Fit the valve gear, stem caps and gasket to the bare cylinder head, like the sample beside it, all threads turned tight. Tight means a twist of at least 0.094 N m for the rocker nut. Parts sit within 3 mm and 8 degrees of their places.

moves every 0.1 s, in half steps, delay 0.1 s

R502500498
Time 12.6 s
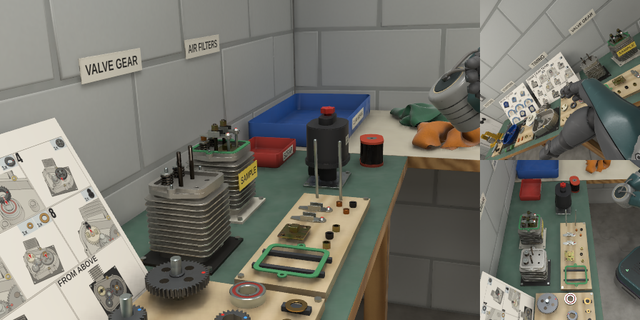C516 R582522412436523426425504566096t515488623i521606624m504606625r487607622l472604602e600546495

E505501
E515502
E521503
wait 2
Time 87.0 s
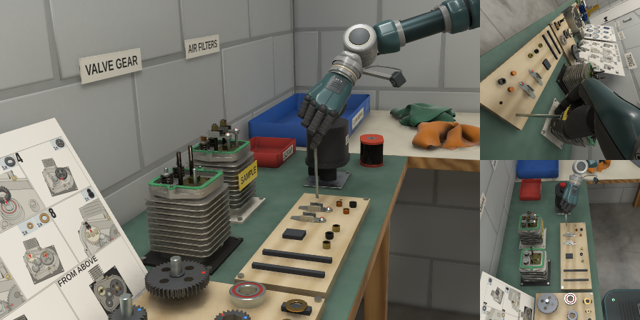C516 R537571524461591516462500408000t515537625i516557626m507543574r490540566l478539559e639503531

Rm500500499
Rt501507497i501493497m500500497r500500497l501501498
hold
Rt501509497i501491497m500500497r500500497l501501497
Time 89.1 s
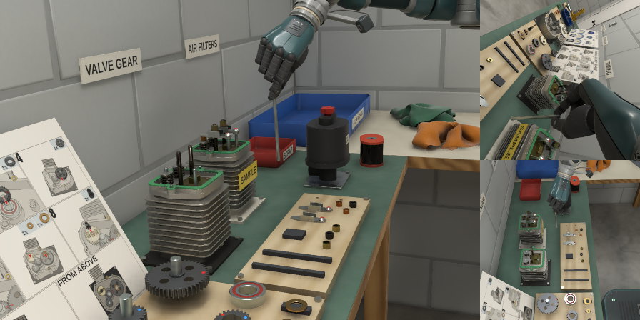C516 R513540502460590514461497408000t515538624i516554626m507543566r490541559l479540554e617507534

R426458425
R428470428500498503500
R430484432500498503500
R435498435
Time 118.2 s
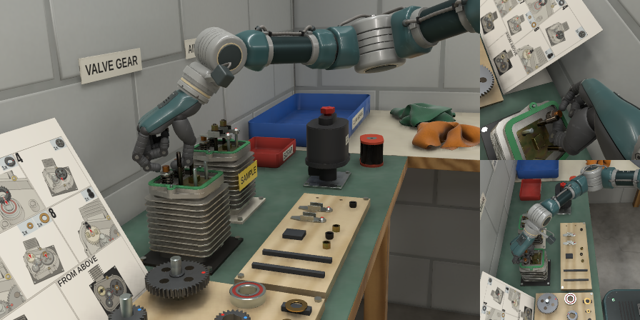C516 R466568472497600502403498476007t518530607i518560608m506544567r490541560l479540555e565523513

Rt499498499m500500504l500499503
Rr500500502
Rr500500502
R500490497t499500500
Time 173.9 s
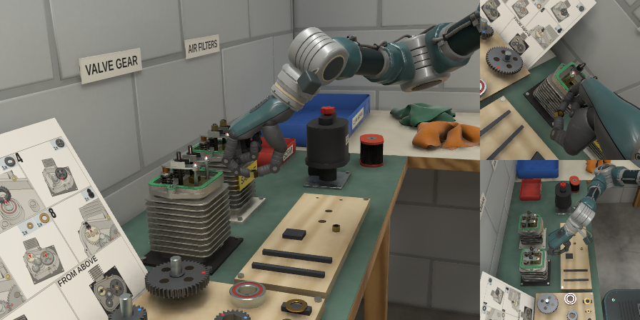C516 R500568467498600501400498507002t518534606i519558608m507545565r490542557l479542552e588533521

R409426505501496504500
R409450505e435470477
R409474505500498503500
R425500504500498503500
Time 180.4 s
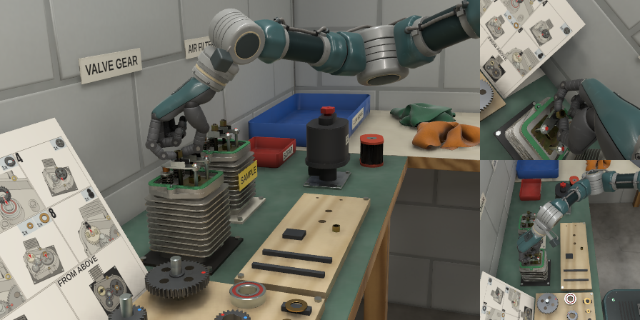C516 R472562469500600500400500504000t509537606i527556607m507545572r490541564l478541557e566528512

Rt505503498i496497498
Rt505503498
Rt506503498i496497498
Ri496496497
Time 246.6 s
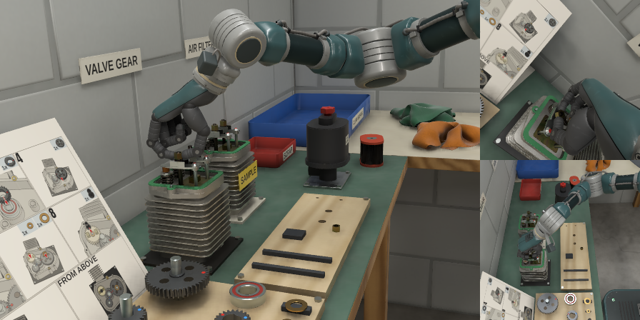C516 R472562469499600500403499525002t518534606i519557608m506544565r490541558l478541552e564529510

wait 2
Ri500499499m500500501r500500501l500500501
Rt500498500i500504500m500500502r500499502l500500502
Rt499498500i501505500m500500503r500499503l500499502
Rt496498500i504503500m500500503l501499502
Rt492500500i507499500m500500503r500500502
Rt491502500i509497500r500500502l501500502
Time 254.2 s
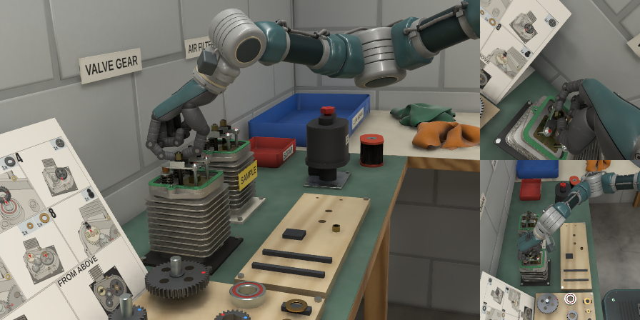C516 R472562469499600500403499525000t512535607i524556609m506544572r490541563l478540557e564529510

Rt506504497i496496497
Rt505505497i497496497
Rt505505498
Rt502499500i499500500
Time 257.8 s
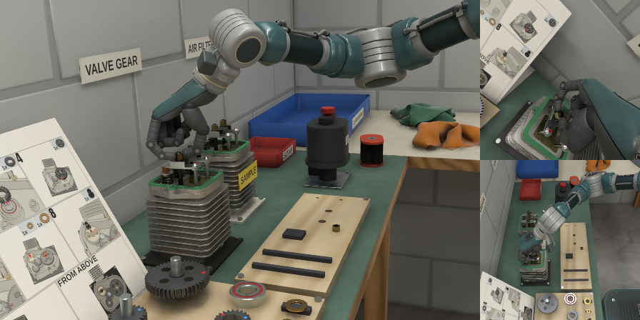C516 R472562469499600500403499525000t510537607i527555608m506544572r490541563l478540557e564529510

Rt505503498
Rt506503498i496496497
Rt506504498i496496498
Rt506504498i496496498
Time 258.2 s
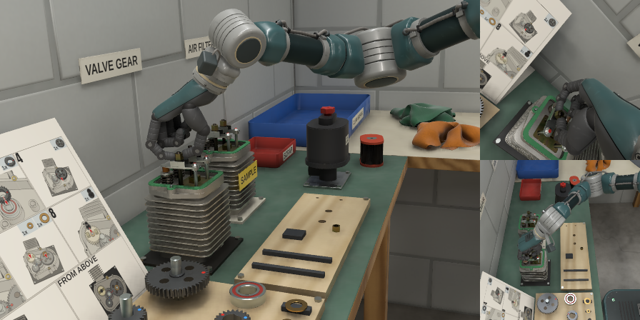C516 R472562469499600500403499525000t514535607i523556608m506544572r490541563l478540557e564529510

Rt506505497i497496497
hold
Rt502499499i498501499
Rt502498499i499504499
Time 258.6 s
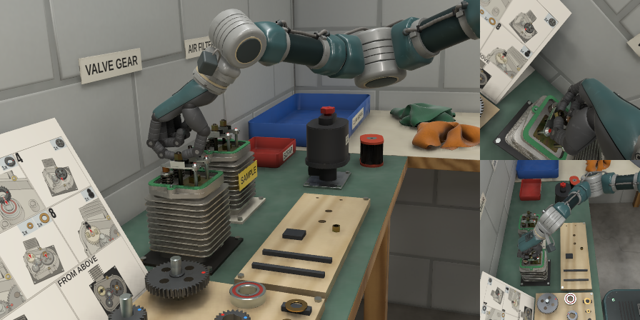C516 R472562469499600500403499525002t518534606i519558608m506544572r490541563l478540557e564529510

Rt501497500i499504500
Rt498499500i503503500
Rt493500500i507500500
Rt490502500i510497500
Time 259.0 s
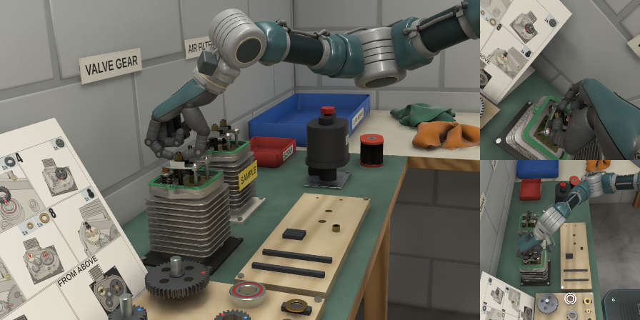C516 R472562469499600500403499525007t518531606i520562608m506544572r490541563l478540557e564529509

Rt490502500
Rt495503500i503496500
Rt501505500i499494499
Rt505507499i496492498
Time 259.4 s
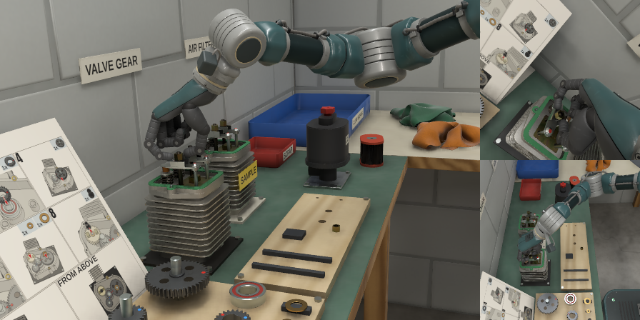C516 R472562469499600500403499525003t508534606i528558608m506544572r490541563l478540557e564529509

Rt506505499i496494498
hold
Ri496496497
Rt505503498i496496497
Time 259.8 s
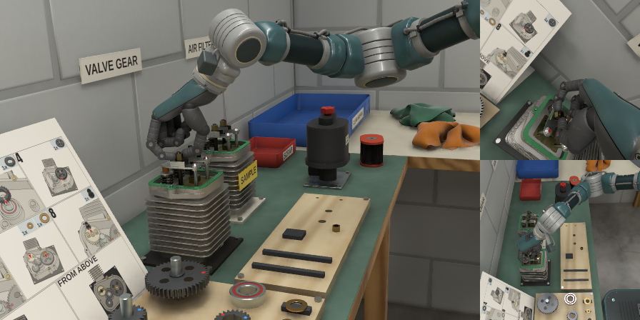C516 R472562469499600500403499525000t511536607i526555608m506544572r490541563l478540557e564529510

Rt505503498i495496497
Rt506504498i496496497
Rt506504497i496496497
hold
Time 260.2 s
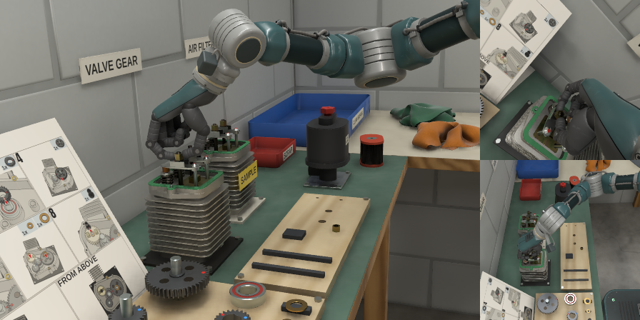C516 R472562469499600500403499525001t514534607i522557609m506544572r490541563l478540557e564529510

Rt505505497
Rt502499500i499500500
Rt502499500i499503500
Rt502498499i499505499
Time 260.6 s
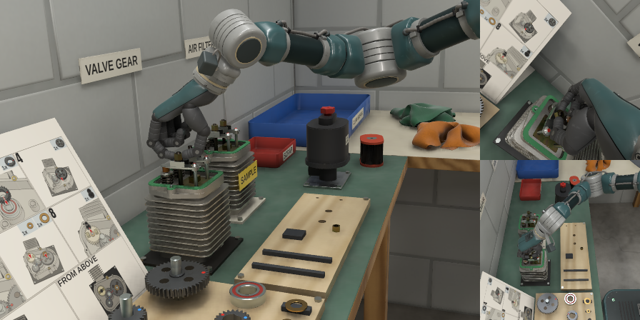C516 R472562469499600500403499525003t518533607i519558609m506544572r490541563l478540557e564529510

Rt500498499i501503499
Rt495499500i505501500
Rt490501500i508498500
Rt489502500i509497500
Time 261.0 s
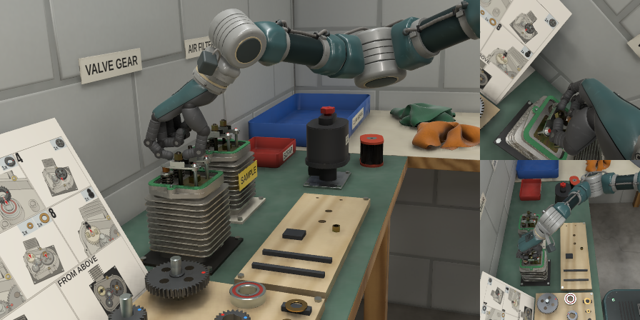C516 R472562469499600500403499525006t516531606i522562608m506544572r490541563l478540557e564529509

Rt493503500i505496500
Rt499504500i501495500
Rt504506499i497493498
Rt505507499i495493498
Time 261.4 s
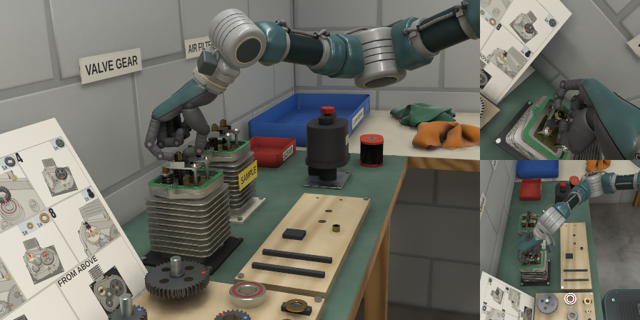C516 R472562469499600500403499525001t508534606i528557608m506544572r490541563l478540557e564529509

Rt505505499i496495498
Rt505504499
Rt506504498
Rt506503498i496496497
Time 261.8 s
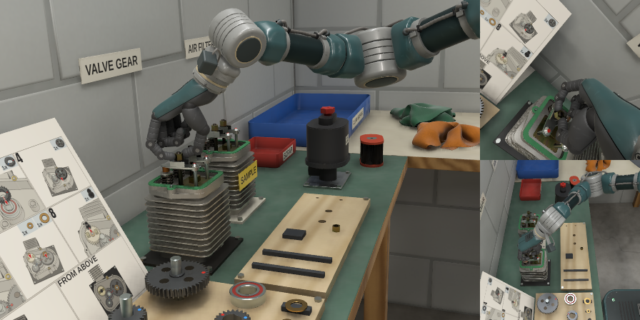C516 R472562469499600500403499525000t510536607i526556609m506544572r490541563l478540557e564529510

Rt506504498
Rt506504498i495496497
Rt506504497
Rt506504497i497495497
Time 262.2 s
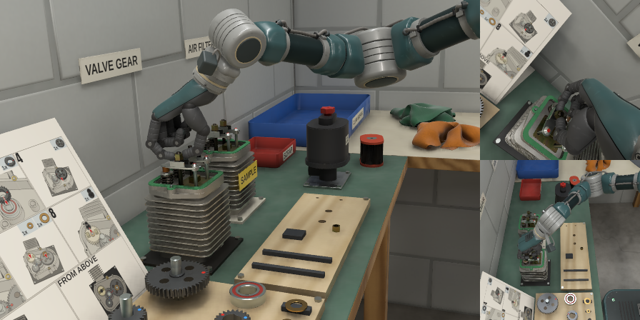C516 R472562469499600500403499525001t514535607i522557609m506544572r490541563l478540557e564529510

hold
Rt502499499i499501499
Rt502498499i500504499
Rt500498499i500504499
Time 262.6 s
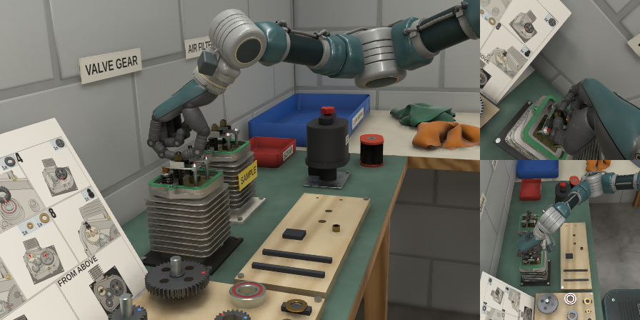C516 R472562469499600500403499525003t518533606i518558608m506544572r490541563l478540557e564529510

Rt497499500i503503500
Rt492500500i507500500
Rt490501501i510497500
Rt492502500i507496500
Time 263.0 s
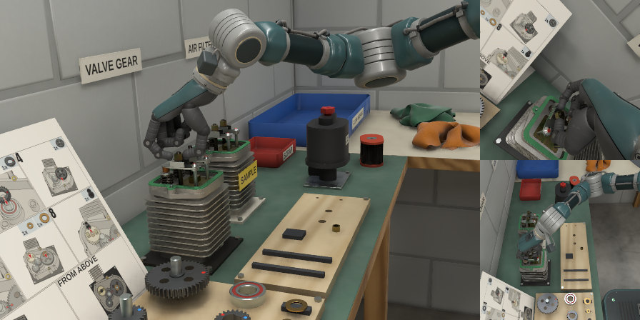C516 R472562469499600500403499525006t514532606i523561608m506544572r490541563l478540557e564529509

Rt496504500i502495500
Rt502506499i498494499
Rt505507499i496493498
Rt505505499
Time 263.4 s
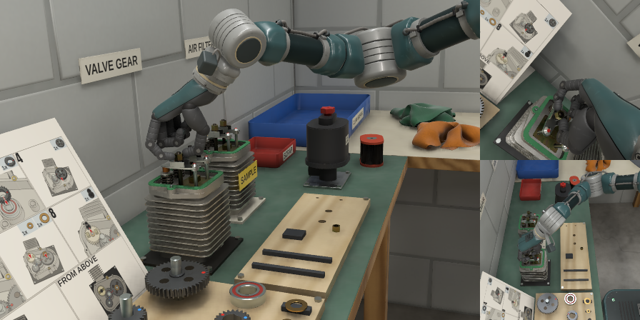C516 R472562469499600500403499525000t508535606i528556608m506544572r490541563l478540557e564529509

hold
Ri496495497
Rt504504498
Ri496495497
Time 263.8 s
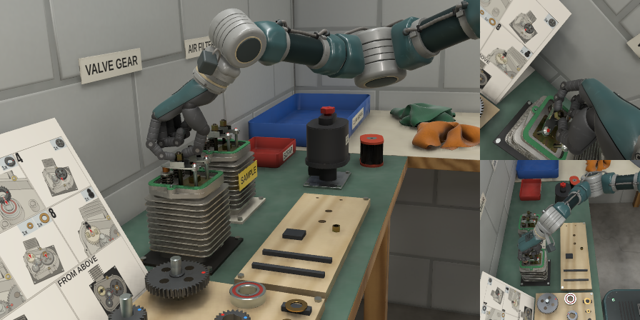C516 R472562469499600500403499525000t510536607i526556609m506544572r490541563l478540557e564529510

Rt505504498i497495497
Ri497495497
Rt505504498
Ri498495497
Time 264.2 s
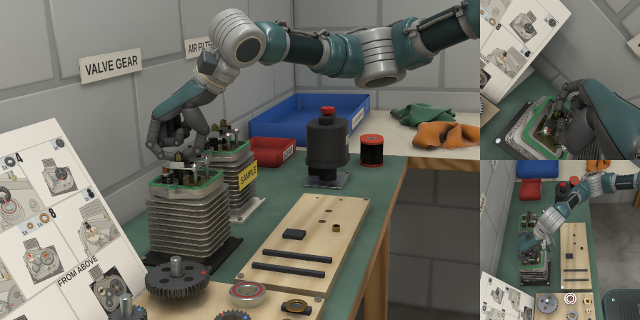C516 R472562469499600500403499525001t512535607i524557609m506544572r490541563l478540557e564529510

Rt501500500i500500499
Rt499499499i501502499
Rt498498499i502504499
Rt497498499i502502499
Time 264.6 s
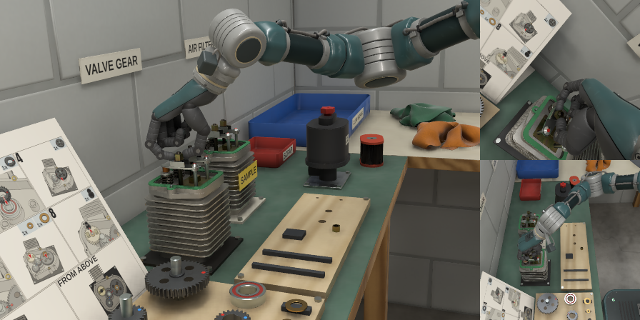C516 R472562469499600500403499525002t512534606i524558608m506544572r490541563l478540557e564529510

Rt497499500i503501500
Rt496501500i503499500
hold
Rt499502500i501497500
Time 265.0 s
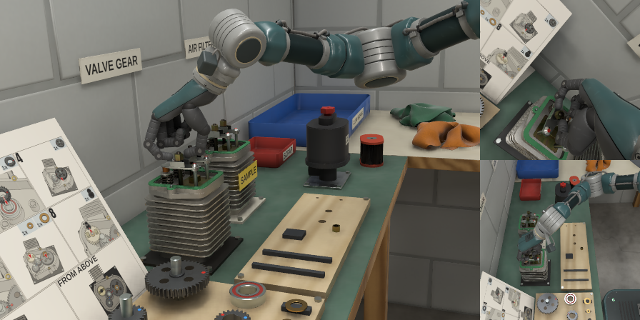C516 R472562469499600500403499525004t508533606i528559608m506544572r490541563l478540557e564529509

Rt502504500i498495499
Rt504506499i496493498
Rt505507499i496493498
Rt504504499i497496499
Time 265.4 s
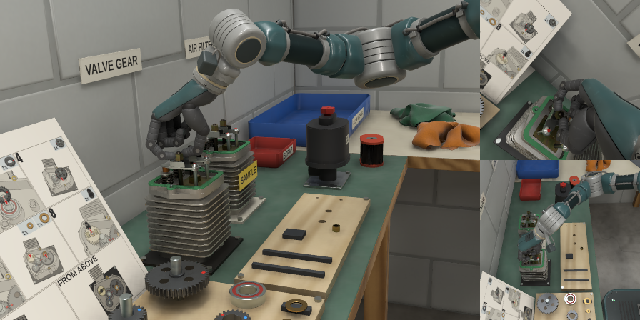C516 R472562469499600500403499525000t510537606i526555608m506544572r490541563l478540557e564529510

hold
hold
Rt504504498
hold
hold
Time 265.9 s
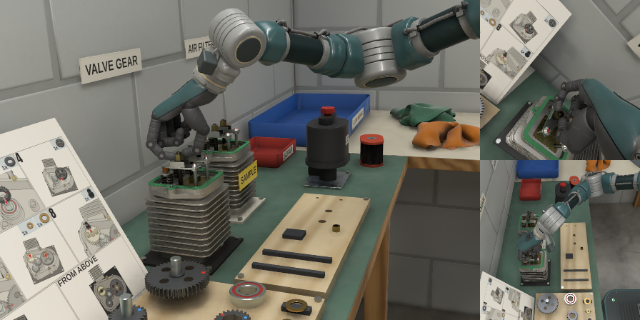C516 R472562469499600500403499525000t510536607i526555608m506544572r490541563l478540557e564529510

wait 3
Rt501503498i499497498
Rt498499499i501501499
Rt497498499i503503499
Rt499497500i502504500
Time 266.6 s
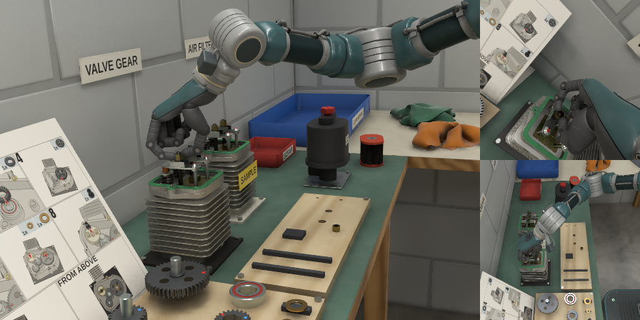C516 R472562469499600500403499525000t510536606i526555608m506544572r490541563l478540557e564529510

Rt503497500i498504500
Rt507497500i494504500
Rt508498500i492503500
Rt499500500i501500500
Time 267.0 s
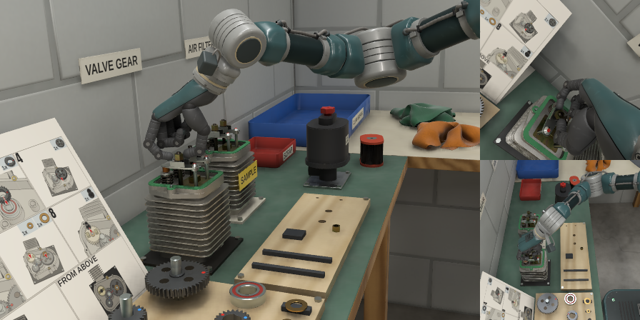C516 R472562469499600500403499525005t513532606i524561608m506544572r490541563l478540557e564529510

Rt499500500i500501500m500500501r500499501l500499501
Rt502498500i497502500m500499502r500500502l501499503
Ri494502500
R500500497500494500500i495502500r500500502l500500501
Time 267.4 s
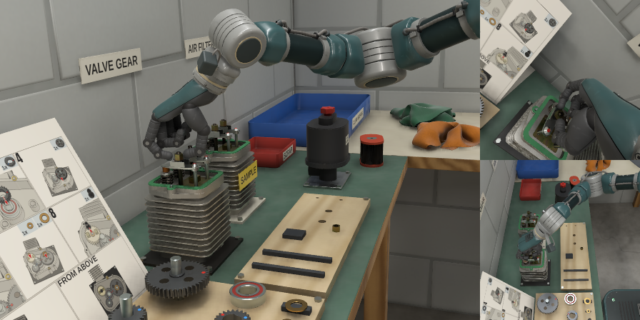C516 R472562469499600500403499525006t514532606i522562608m506544573r490541564l478540558e564529510

R500500497500482500500m500500501
R500500497500470500500
R500498497500460500500
R500498497500456500500
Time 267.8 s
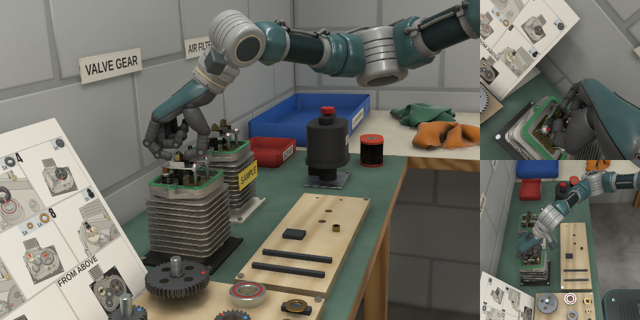C516 R472562469500600500400500510009t517530606i518564608m506543574r490541566l478540559e565528511

R500498497500454500500
R499498496500458500500l501499501
R499498496500466500500
R502500496500478500500
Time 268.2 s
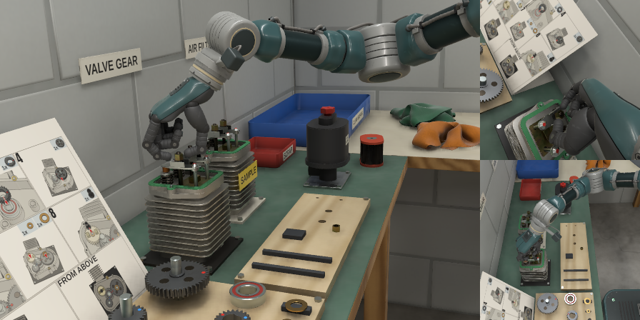C516 R472562469500600500402500482009t517530606i518564608m506543574r490541566l478539559e567527513

R503500498500488500500
hold
R500500497
hold
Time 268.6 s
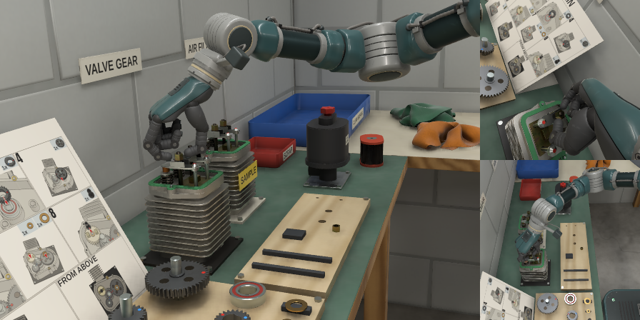C516 R472562469500600500404500471009t517530606i518564608m506543574r490541566l479539560e567526513

Rt500505500i500495500
hold
Ri500495500
Rt500497500i500495500
Ri501495500
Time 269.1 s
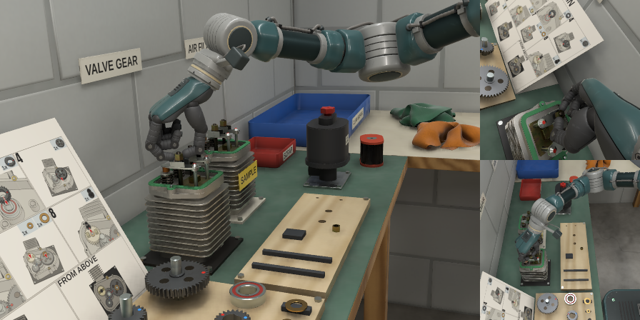C516 R472562469500600500404500471003t517533606i518560608m506543574r490541566l479539560e567526513

Rt501501499i501497498l500500499
Rt501509496i502492494m500500497r500500498l500500498
Rt502516492i503487490r500500497l500500497
Rt502517491i503485490m500500497l501500497
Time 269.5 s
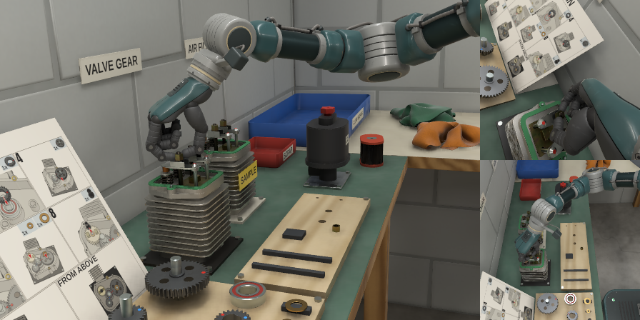C516 R472563469500600500404500471002t518533606i519557607m506543573r490541565l479539559e567526513

Rt502518491i504483490m500500497r500500497
Ri504483489m500500497r500500497l501501497
Rt502517490m500500497
Ri504482488m500500497r500500497l500500498
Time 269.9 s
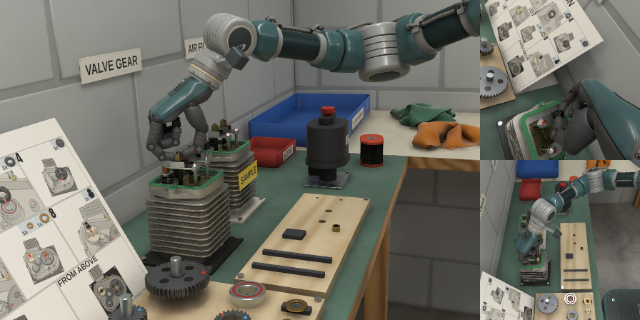C516 R472562469500600500404500471002t518534606i518558608m506544569r491540561l479539555e567526513

R502500496500506500500m500500497l500500498
R503500498500518500500m500500497r499500497l500500498
R503500498500526500500
R503500498500528500500m500501497r500501498l500501499e496498498
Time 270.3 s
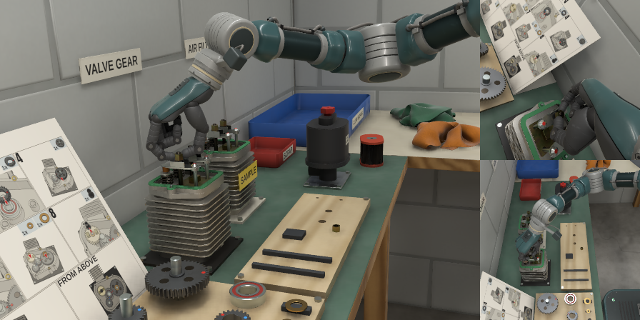C516 R472562469500600500402500479002t518534606i518557608m507544565r490540558l479540553e567527513

R503500498502528499500
R502500496502530499500
R502500496500530500500m500501499r499501499l500501499
R502500496500528500500
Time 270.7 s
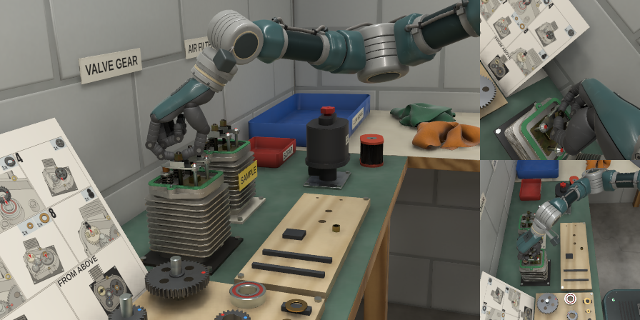C516 R472562469500600501400500500002t518534606i519557608m507545563r491541557l479540552e566527512

R502500496500528500500
R502500496502530499500t501517490r500501499
R502500496500526500500
R502500496500518500500
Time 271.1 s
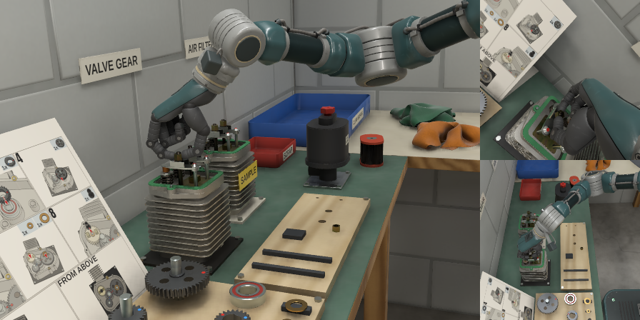C516 R472562469500600500402500521002t518534606i518557608m507545562r490542556l478541551e565528510

R502500496500514500500
R502500496502512499500
R502500496502512499500
R502500496500512500500
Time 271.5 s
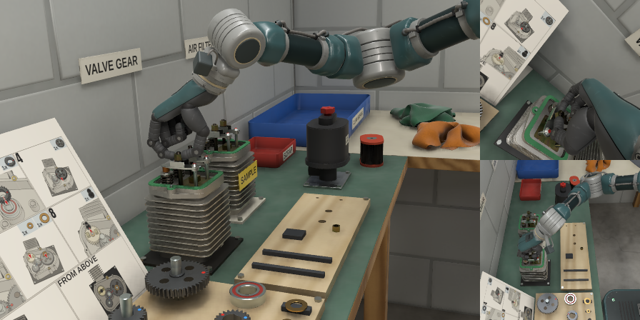C516 R472562469500600501405500531002t518534606i518558608m507545562r490542556l478541551e563529509

R502500496500512500500
R502500496500512500500
R502500496500512500500
R502500496500514500500
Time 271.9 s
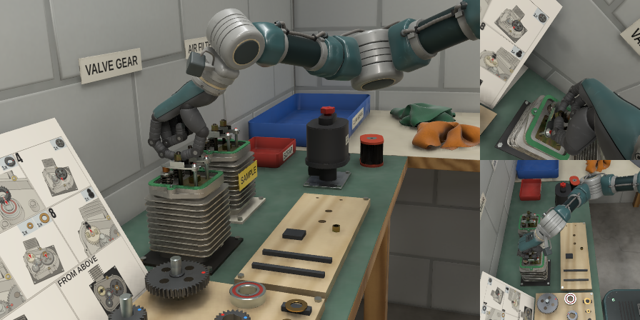C516 R472562469500600500408500539002t517534606i518558608m507545562r490542556l478541551e562529507

R502500496500514500500
R502500496502512499500
R502500496502512499500
R502500496500512500500
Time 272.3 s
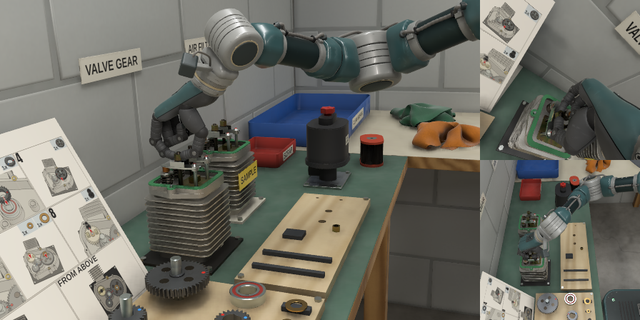C516 R472562469500600501412499547002t517534606i518558608m507545562r490542556l478541551e561530506

R502500496500512500500e492496496
R502500496499512498500
R502500496499512498500
R502500496500512500500
